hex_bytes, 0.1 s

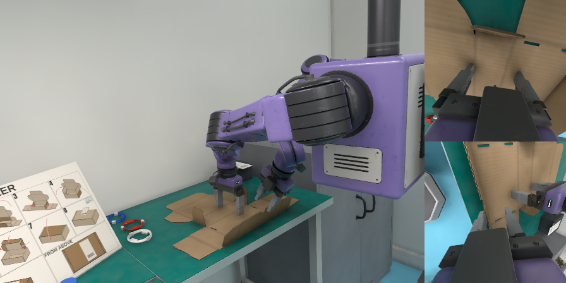R 132 427 990, -35 86 37, -60 -51 62, 43. L 18 488 1109, -3 100 3, 69 4 -73, 92. Base. Camera 504, -2 21 98, 100 9 0

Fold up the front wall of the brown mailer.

8048588577D27FF7FBA5A800800800800800800044800800800
